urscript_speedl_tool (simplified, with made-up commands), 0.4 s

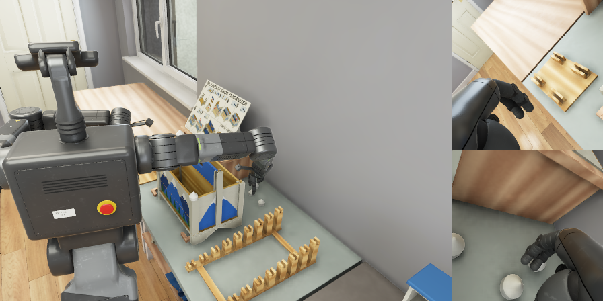R 164 898 1243, 0 100 0, -3 0 100, 52, tips 15 13 124, 24 80 125, 7 80 125, -10 40 66, -22 39 59. L -377 658 1139, -2 100 3, 28 3 -96, 60, tips 15 -9 124, 24 -84 125, 6 -84 125, -10 -40 66, -21 -39 59. Base. Camera 1719, 2 49 87, 100 -4 0

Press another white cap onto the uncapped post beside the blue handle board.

right: speedl(in_tool([0.003, 0.000, 0.056, 0.00, 0.00, 0.00]), a=5)
right: rq_move(179)
right: set_thumb([0.000, 0.008, 0.000])
right: set_index([0.000, -0.015, 0.000])
right: set_middle([-0.001, -0.015, 0.000])
right: set_ring([0.000, 0.000, 0.000])
right: set_little([0.000, 0.000, 0.000])
left: speedl(in_tool([0.000, -0.001, 0.000, 0.00, 0.00, 0.00]), a=5)
left: rq_move(96)
left: set_thumb([0.000, 0.000, 0.000])
left: set_index([0.000, 0.000, 0.000])
left: set_middle([0.000, 0.000, 0.000])
left: set_ring([0.000, 0.000, 0.000])
left: set_little([0.000, 0.000, 0.000])
set_base([0.000, 0.000, 0.000])
